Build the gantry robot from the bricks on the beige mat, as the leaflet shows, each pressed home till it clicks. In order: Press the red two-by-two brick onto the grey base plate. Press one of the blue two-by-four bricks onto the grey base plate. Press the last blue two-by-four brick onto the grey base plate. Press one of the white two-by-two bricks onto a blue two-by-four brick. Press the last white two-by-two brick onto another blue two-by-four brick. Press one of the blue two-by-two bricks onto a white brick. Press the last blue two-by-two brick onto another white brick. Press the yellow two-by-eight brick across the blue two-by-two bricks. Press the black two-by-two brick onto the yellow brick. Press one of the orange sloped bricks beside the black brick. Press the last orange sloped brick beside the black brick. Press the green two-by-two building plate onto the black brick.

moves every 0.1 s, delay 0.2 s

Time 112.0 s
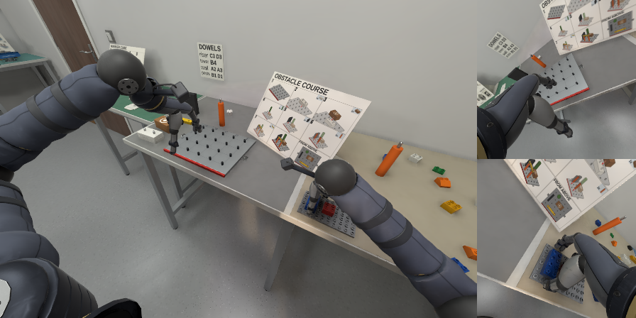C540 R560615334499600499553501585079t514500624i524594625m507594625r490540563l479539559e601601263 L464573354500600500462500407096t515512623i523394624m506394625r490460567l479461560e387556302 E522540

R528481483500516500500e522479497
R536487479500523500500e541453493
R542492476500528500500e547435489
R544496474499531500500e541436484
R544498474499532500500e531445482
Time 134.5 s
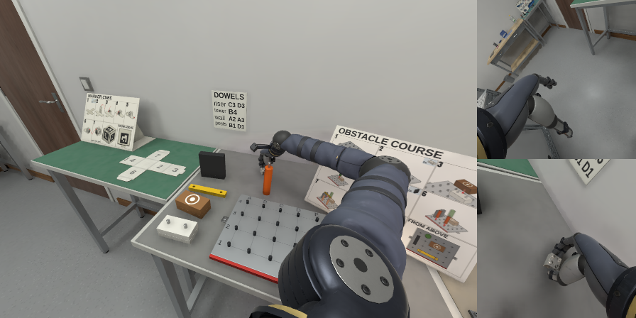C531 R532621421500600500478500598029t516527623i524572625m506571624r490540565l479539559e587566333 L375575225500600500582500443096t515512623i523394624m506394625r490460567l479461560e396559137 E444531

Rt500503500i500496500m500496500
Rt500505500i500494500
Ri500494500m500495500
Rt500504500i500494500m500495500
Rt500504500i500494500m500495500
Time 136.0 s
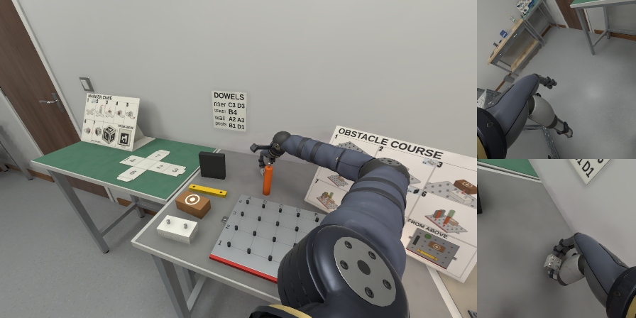C531 R532622421500600500478500598025t515526624i524566625m506567625r490540561l479540555e587567333 L375575225500600500582500443096t515512623i523394624m506394625r490460567l479461560e396560137 E444531

R499485499r500501497l500500498
R495472494
R489461488
R481455481r499501499l500501499
R475454474
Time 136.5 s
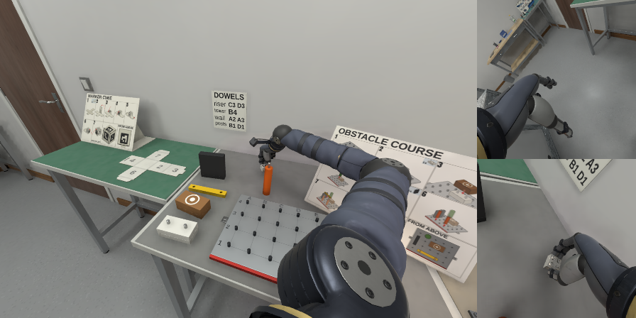C531 R531613419500600500478500598025t514526624i524566625m506566625r490541557l479541552e587567333 L375575225500600500582500443096t515512623i523394624m506394625r490460567l479461560e396560137 E444531

R470458468
R466463464r500502499e493498507
R462471460e491498509
R460479458e486497512
R458487456e485492514
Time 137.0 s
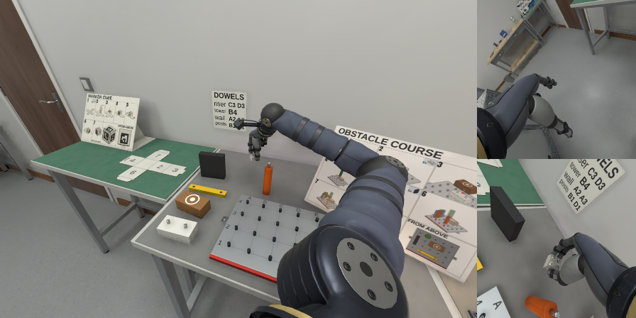C531 R516591403500600501479499598025t514526624i524566625m506566625r490543556l478542551e586566334 L375575225500600500582500443096t515512623i523394624m506394625r490460567l479461560e396559137 E444531

R457493455e483490514
R457498454
R457499455
R458500455
R460500457
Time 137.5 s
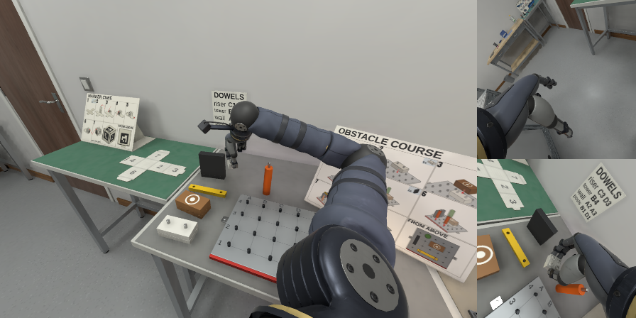C531 R494586380500600501479499598025t514526624i524566625m506566625r490543556l478542551e577562341 L375575225500600500582500443096t515512623i523394624m506394625r490460567l479461560e396560137 E444531

R465500463
R471500470
R480500479
R488500487
R495500494
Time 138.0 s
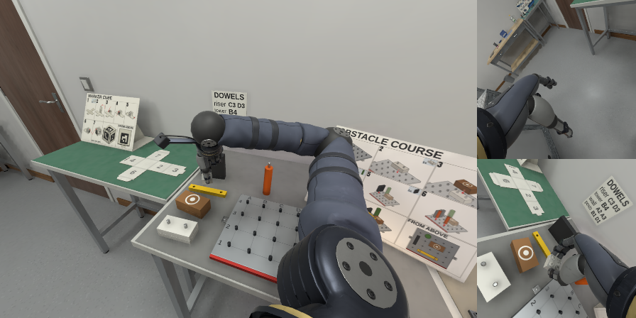C531 R476586360500600500479500598025t514526624i524566625m506566625r490543556l478542551e561555350 L375575225500600500582500443096t515512623i523394624m506394625r490460567l479461560e396559137 E444531

hold
hold
B500500501
B500500510
B500500527
R499499499 L500500498 B500500545
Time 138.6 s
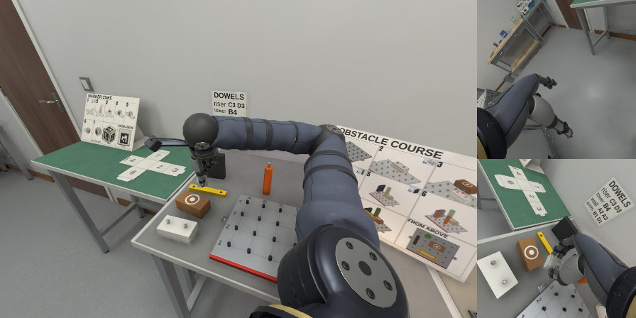C531 R473586358500600500478500598025t514526624i524566625m506566625r490543556l478542551e556553352 L375575225500600500582500443096t515512623i523394624m506394625r490460567l479461560e396559137 E444531

R498499498 B500500557
R498499498t505536485i497480493m500483493 B500500562
L500500499 B500500560
B500500551
B500500535
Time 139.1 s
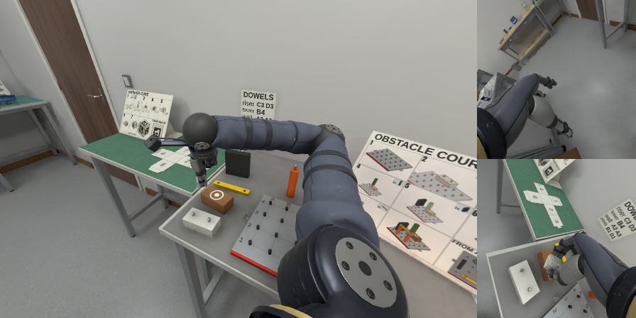C531 R473586358500600500478500598025t514526624i524566625m506566625r490543556l478542551e556553352 L375575224500600500582500443096t515512623i523394624m506394625r490460567l479461560e397559137 E444531

R501500501 L501500502 B500500516
R502500501 L500500503 B498500503
B493500499
L501499500 B487500499
B482500499
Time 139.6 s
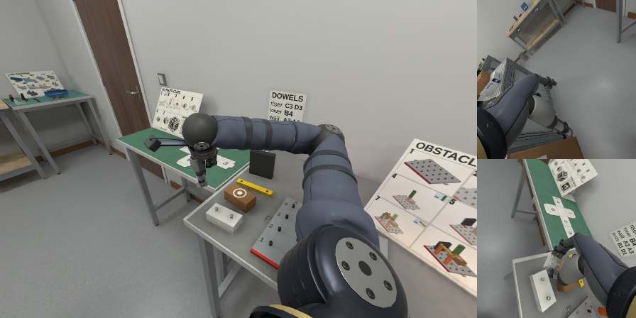C531 R473586358500600500479500598025t515526624i523566625m506567625r490543556l478542551e557553352 L375575225500600500582500443096t515512623i523394624m506394625r490460567l479461560e397560137 E444531

B477500500
B471500500
B466500500
B461500500
B456500501
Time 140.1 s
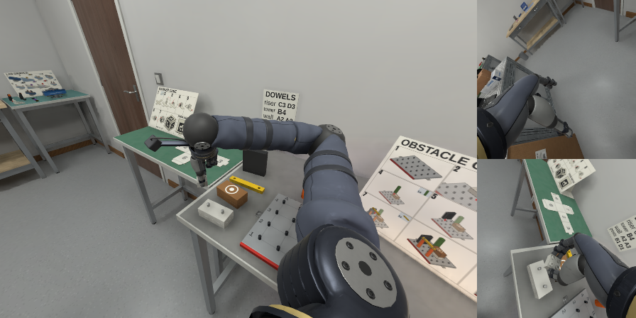C531 R474586358500600500478500598025t515526624i523566625m506567625r490543556l478542551e557553352 L375575225500600500582500443096t515512623i523394624m506394625r490460567l479461560e397559137 E444531

B452500501
B448500501
R501500500 B444500501
B440500501
B437500501
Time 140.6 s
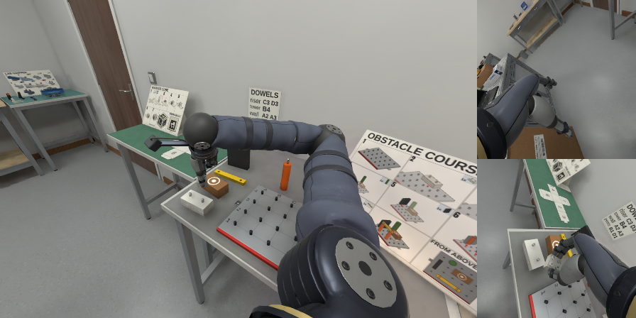C531 R474586358500600500478500598025t515526624i523566625m506567625r490543556l478542551e557553352 L375575225500600500582500443096t515512623i523394624m506394625r490460567l479461560e396559137 E444531

B434500501
B431500501
B429500501
B427500501
B425500501
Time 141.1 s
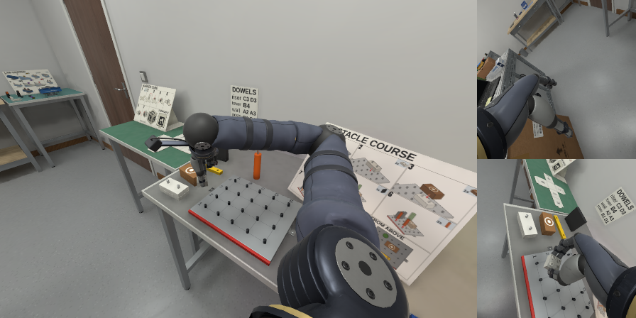C531 R474586358500600500478500598025t515526624i523566625m506567625r490543556l478542551e557553352 L375575225500600500582500443096t515512623i523394624m506394625r490460567l479461560e396560137 E444531

B424500501
B424500501
B424500501
B424500501
B425500501
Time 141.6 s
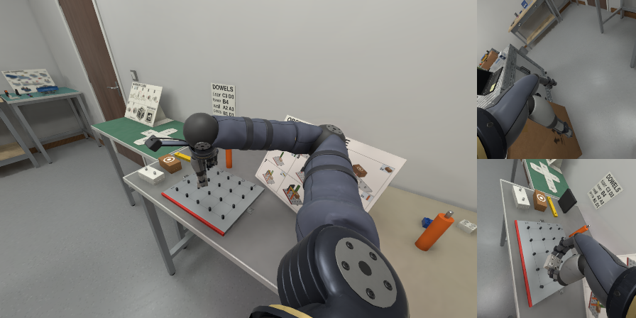C531 R474586358500600500478500598025t515526624i523566625m506567625r490543556l478542551e556554352 L374575225500600500582500443096t515512623i523394624m506394625r490460567l479461560e396560137 E444531

B426500501
B427500501
B428500501
B431500501
B433500501
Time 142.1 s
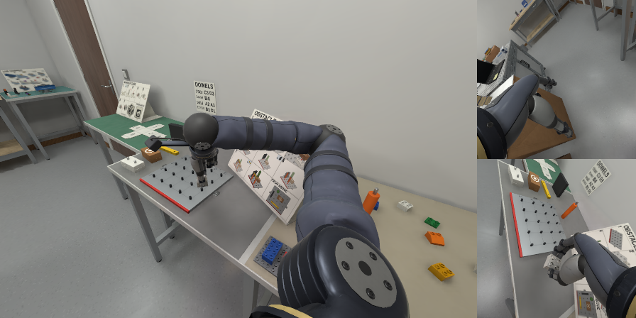C531 R474586358500600500478500598025t515526624i523566625m506567625r490543556l478542551e556554352 L374575225500600500582500443096t515512623i523394624m506394625r490460567l479461560e396560137 E444531

B436500501
B440500501
B444500501
B447500500
B451500500
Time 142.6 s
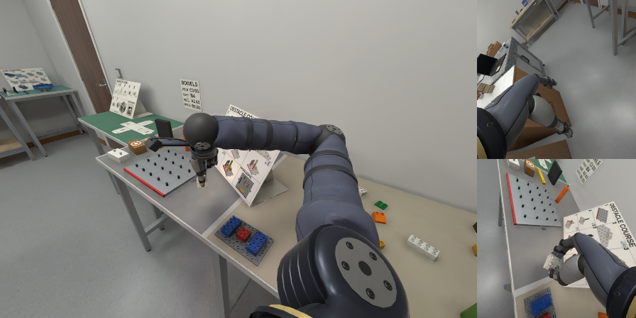C531 R473586358500600500478500598025t515526624i523566625m506567625r490543556l478542551e556554352 L374575225500600500582500443096t515512623i523394624m506394625r490460567l479461560e396560137 E444531

B455500500
B460500501
B465500501
B471500501
B476500500
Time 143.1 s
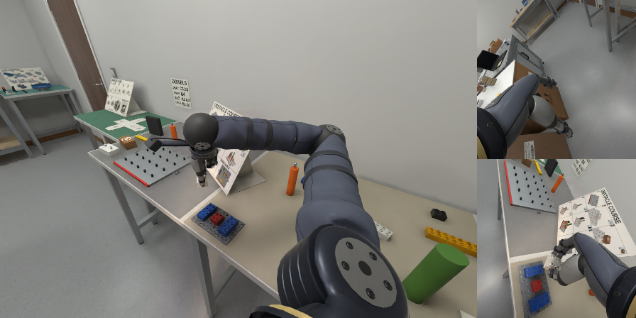C531 R473586358500600500478500598025t515526624i523566625m506567625r490543556l478542551e556554352 L374575225500600500582500443096t515512623i523394624m506394625r490460567l479461560e396560137 E444531

B481500500
B486500500
B492500500
B497500497
B500500486
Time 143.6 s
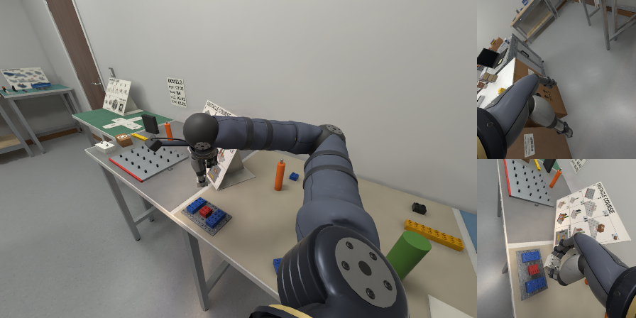C531 R473586358500600500478500598025t515526624i523566625m506567625r490543556l478542551e556554352 L374575225500600500582500443096t515512623i523394624m506394625r490460567l479461560e396560137 E444531

B501500469
R502500501 L501500502 B500500451
B500500441
L502499502 B500500439
B500500445
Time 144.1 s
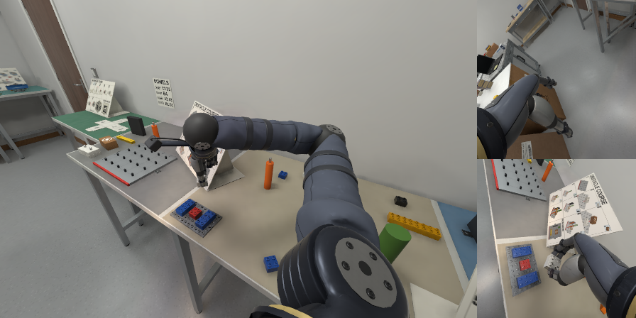C531 R474586358500600500478500598025t515526624i523566625m506567625r490543556l478542551e557554352 L375575225500600500582500443096t515512623i523394624m506394625r490460567l479461560e397560137 E445531

B500500457
L499500498 B500500476
hold
R498500499 L500500497
hold
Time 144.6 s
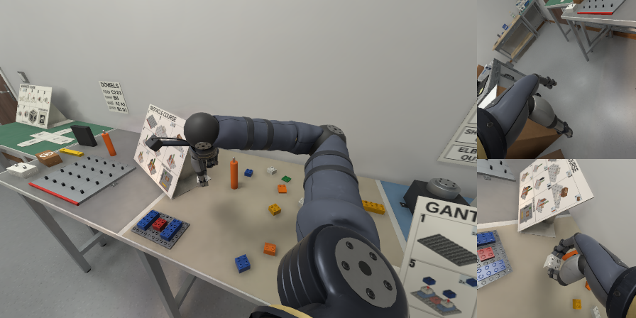C531 R474586358500600500478500598025t515526624i523566625m506567625r490543556l478542551e557554351 L375575225500600500582500443096t515512623i523394624m506394625r490460567l479461560e396559137 E444531

hold
L500500501
hold
hold
hold
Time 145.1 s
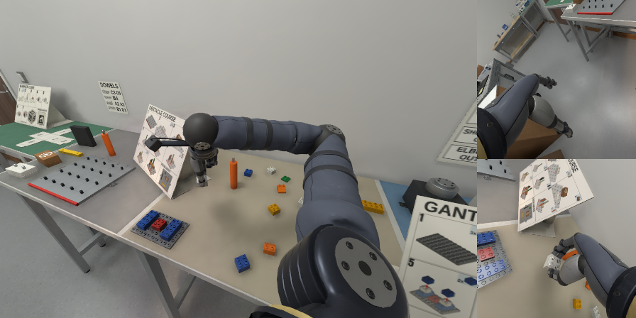C531 R473586358500600500478500598025t515526624i523566625m506567625r490543556l478542551e556554352 L375575225500600500582500443096t515512623i523394624m506394625r490460567l479461560e396560137 E444531

R498502498500497500500
R495505496500493500500
R490510492500487500500
R485514488500482500500
R481517484500477500500
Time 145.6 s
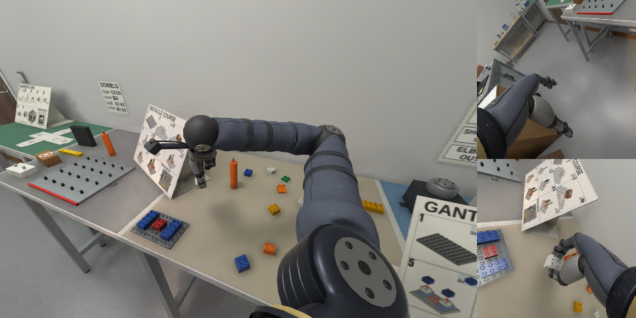C531 R472588357500600500472500596025t515526624i523566625m506567625r490543556l478542551e557554352 L374575225500600500582500443096t515512623i523394624m506394625r490460567l479461560e396560137 E444531

R479519482500473500500
R478520482500472501500
R478520482500472501500
R478520482500473501500
R479519483500474500500
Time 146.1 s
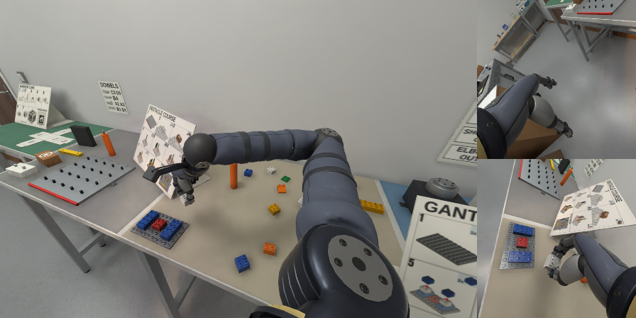C531 R461598348500600500432500574025t515526624i523566625m506567625r490543556l478542551e556556352 L375575225500600500582500443096t515512623i523394624m506394625r490460567l479461560e396560137 E444531

R482517485499477500500
R485514488499482501500
R489510491500489501500e494499502
R492507493500495501500e494498502
hold
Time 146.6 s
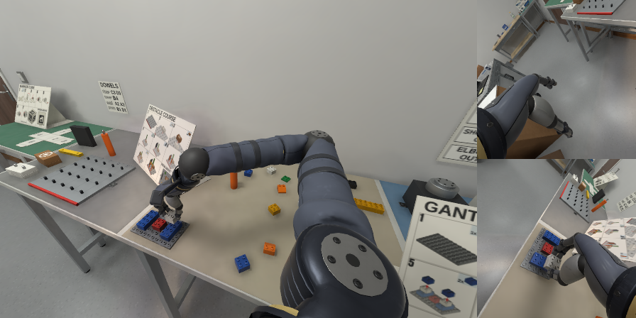C531 R452606340500600500409500541025t515526624i523566625m506567625r490543556l478542551e552558353 L375575225500600500582500443096t515512623i523394624m506394625r490460567l479461560e396560137 E444531

hold
R500500500t506536485
hold
hold
hold
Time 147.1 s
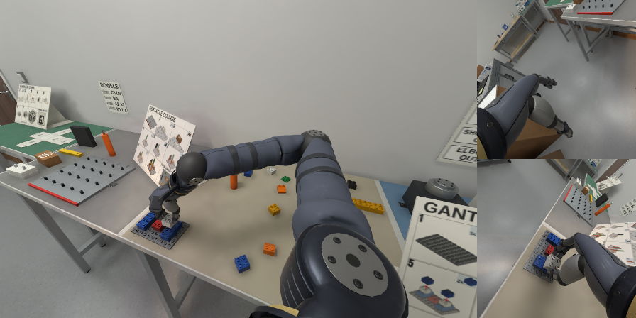C531 R450608339500600500408500539025t515526624i523566625m506566625r490543556l478542551e550558354 L375576225500600500582500443096t515512623i523394624m506394625r490460567l479461560e396560137 E444531

hold
R499502501
R498506502
R497510502
R498512502
R499511502
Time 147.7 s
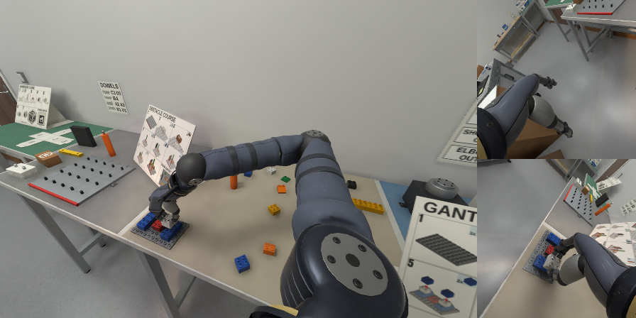C531 R450609339500600500408500539025t516526624i523566625m506566625r490543556l478542551e550559354 L374575225500600500582500443096t515512623i523394624m506394625r490460567l479461560e396560137 E444531

R499508501
R500506500
R500505500
R500505500
R500506500
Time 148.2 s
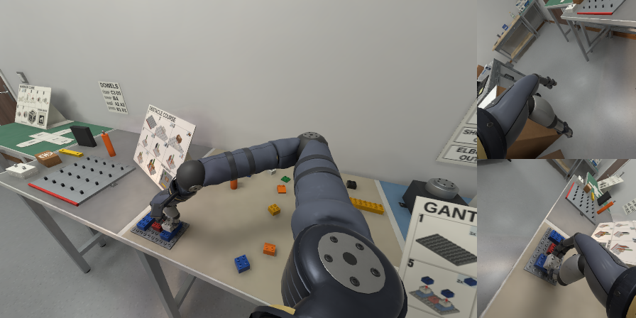C531 R449614340500600500408500539025t516526624i523566625m506566625r490543556l478542551e549560354 L375575225500600500582500443096t515512623i523394624m506394625r490460567l479461560e396560137 E444531

R500508500
R500509500t504537485m499484493
R500509500
R501507500
hold
